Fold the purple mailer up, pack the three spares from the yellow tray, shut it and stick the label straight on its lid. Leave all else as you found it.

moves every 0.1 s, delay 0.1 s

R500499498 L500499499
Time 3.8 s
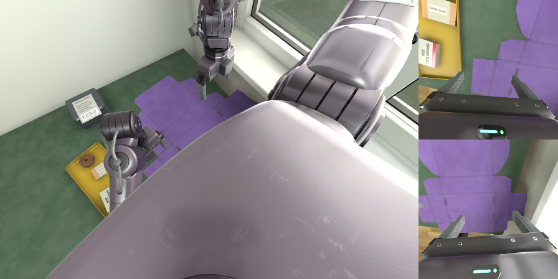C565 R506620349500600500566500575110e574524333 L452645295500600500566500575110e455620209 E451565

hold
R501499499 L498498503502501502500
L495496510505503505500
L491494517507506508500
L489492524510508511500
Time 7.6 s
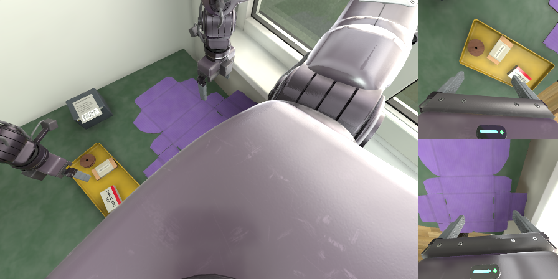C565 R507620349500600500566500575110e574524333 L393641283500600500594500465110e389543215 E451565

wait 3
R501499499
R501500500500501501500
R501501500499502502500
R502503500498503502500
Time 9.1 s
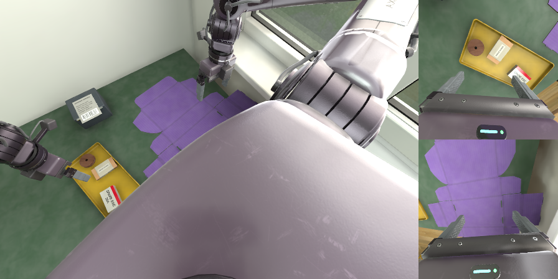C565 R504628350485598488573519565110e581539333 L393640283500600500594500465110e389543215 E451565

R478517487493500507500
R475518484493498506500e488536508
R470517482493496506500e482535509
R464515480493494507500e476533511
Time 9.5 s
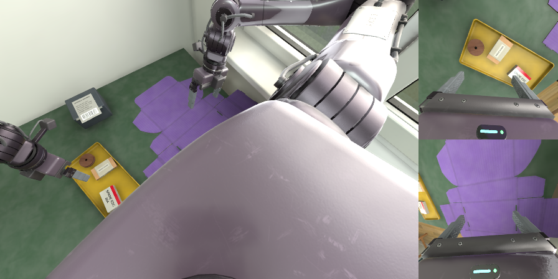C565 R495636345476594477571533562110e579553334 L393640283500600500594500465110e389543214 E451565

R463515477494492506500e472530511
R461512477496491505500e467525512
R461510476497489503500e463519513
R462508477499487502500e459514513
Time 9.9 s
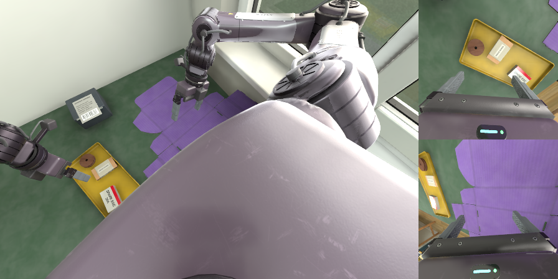C565 R478643336471589465560545566110e568565339 L393640283500600500594500465110e389543214 E451565

R464506479501487502500e457508512
R467504482503486501500e456501511
R470503485505486500500e455496510
R473501489506486499500e455491508
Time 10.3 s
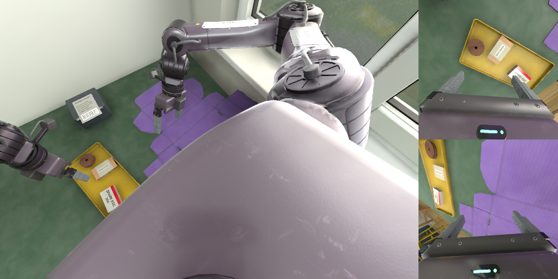C565 R462646327477589460543546577110e550569345 L394640283500600500594500465110e389543214 E451565

R477500494508486499500e456487506
R480499500510487498500e460485503
R483497505511488498500e461481502
R485495509511489497500e463477500
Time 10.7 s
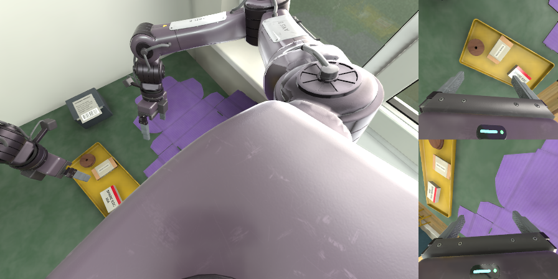C565 R451647325487594467526535590110e532563348 L394640283500600500594500465110e389543214 E451565

R487494512511490497500e466477498
R489493515511491498500e470479497
R491492516511493498500e475481496
R493491516511494498500e478483496
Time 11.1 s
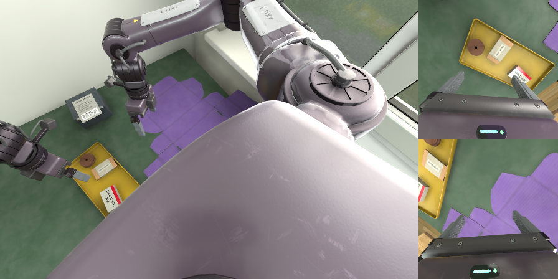C565 R445645331495598482512519597110e519553348 L394640283500600500594500465110e390542214 E451565

R494491516510495498500e481483495
R495491514508496498500e485485496
R496493511506497499500e487490495
R498495508504498499500e490492496
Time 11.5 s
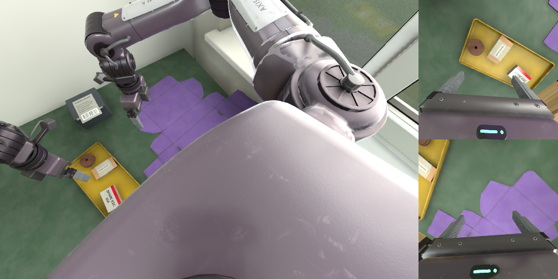C565 R442641339499600496505504600110e512545346 L394640283500600500594500465110e390543214 E451565

R499496504e494496498
R501498500501500500500
hold
hold
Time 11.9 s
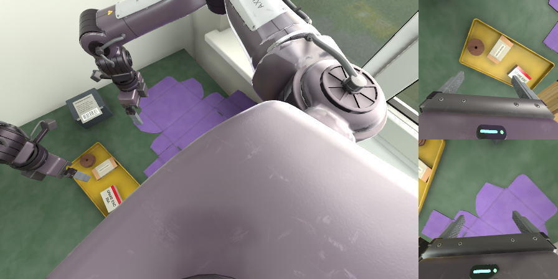C565 R441640341500600500503500600110e510543345 L394641283500600500594500465110e390543214 E451565

hold
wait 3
R502499498
hold
R501498499
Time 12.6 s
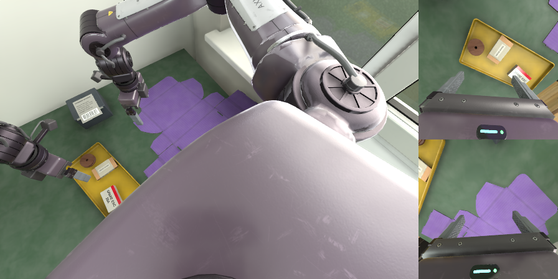C565 R442640341500600500503500600110e510543345 L394641283500600500594500465110e390543214 E451565

hold
hold
B499501496
B494504484
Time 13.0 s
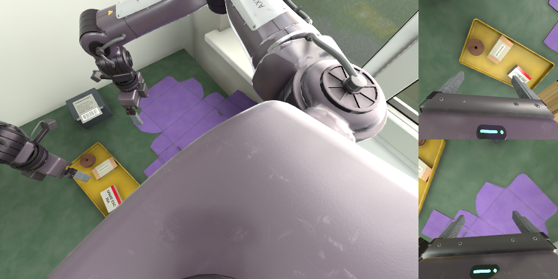C565 R441640341500600500503500600110e510543345 L394641283500600500594500465110e390543214 E451565

B488509468
B483514452
B480517441
B478519436
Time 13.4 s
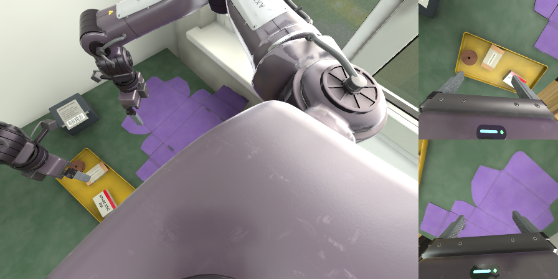C565 R442640340500600500503500600110e508543346 L394641283500600500593500465110e390543212 E451565

B478519435
B479518438
B482515447
B486512459
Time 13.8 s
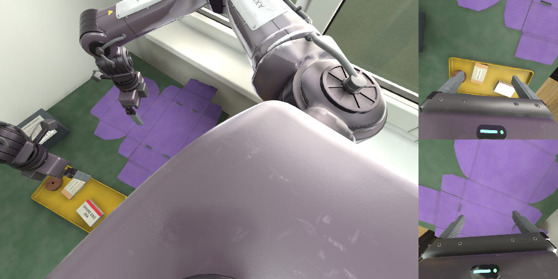C565 R441640341500600500503500600110e507543347 L394641283500600500594500465110e389543213 E451565

B491507474
hold
hold
hold
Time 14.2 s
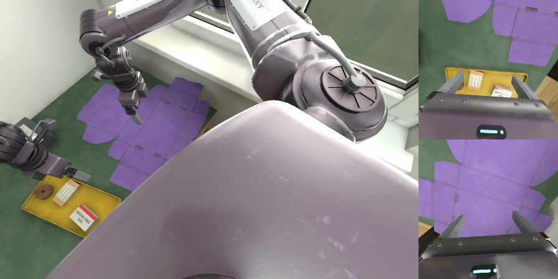C565 R441640341500600500503500600110e510543346 L393641283500600500594500465110e389543215 E451565

hold
hold
hold
hold
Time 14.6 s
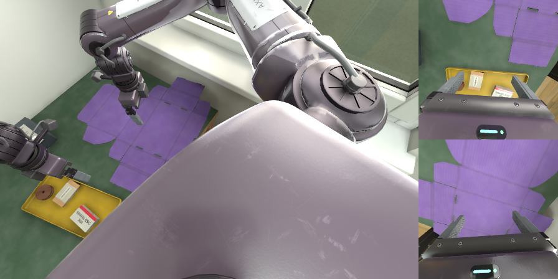C565 R442640341500600500503500600110e510543345 L394641283500600500594500465110e390543214 E451565

hold
hold
E509498
E532494
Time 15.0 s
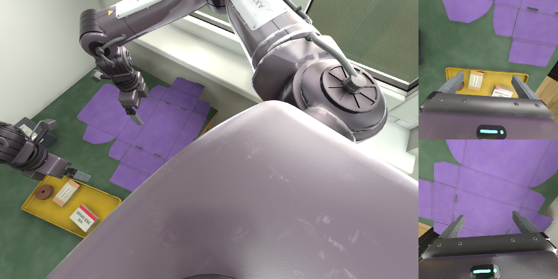C565 R442640341500600500503500600110e511543345 L394641283500600500593500464110e390543215 E451565

E565488
E598481
E622476
E633474
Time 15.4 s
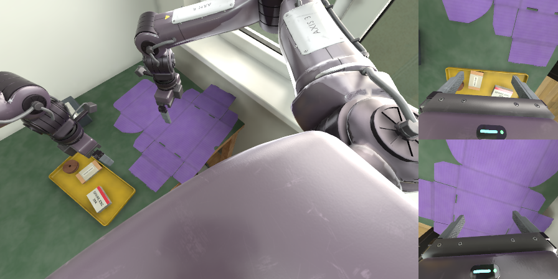C562 R477641352500600500532500595110e544544336 L414642311500600500579500439110e390544247 E468562

E630475
E613479
E583484
hold
